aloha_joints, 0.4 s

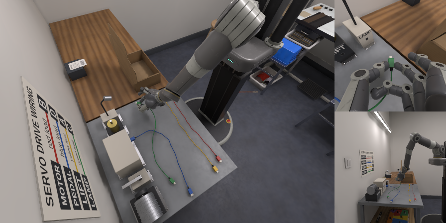R joints -31 64 -27 117 75 -25 100, 583 -134 885, 37 -61 -70, -81 -58 7, 11, tips 0 -14 175, 30 54 178, 0 20 177, -30 -25 119. Torso joints 912. Camera 800 399 1669, -33 -42 -84, -80 61 1
[-0.543, 1.117, -0.478, 2.042, 1.316, -0.435, 1.750, 0.07, 0.000, -0.014, 0.175, 0.030, 0.054, 0.178, 0.000, 0.020, 0.177, -0.030, -0.025, 0.119, 0.912]

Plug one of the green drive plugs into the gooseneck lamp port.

[-0.364, 1.085, -0.371, 2.056, 0.843, -0.627, 1.916, 0.00, 0.000, 0.003, 0.167, 0.030, 0.055, 0.179, 0.000, -0.001, 0.169, -0.030, -0.025, 0.119, 0.912]
